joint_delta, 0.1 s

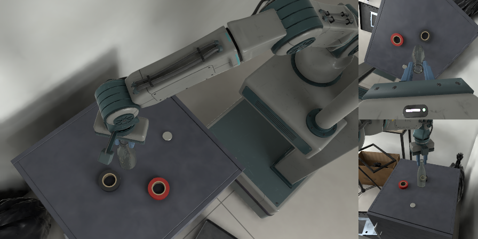R joints -83 48 -13 63 10 70 123, 220 626 204, 0 -1 -100, 79 61 0, 26. Torso joints 461. Camera -36 773 1028, 24 -32 -92, -67 -74 9

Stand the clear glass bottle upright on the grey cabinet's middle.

R496511496503506487524474
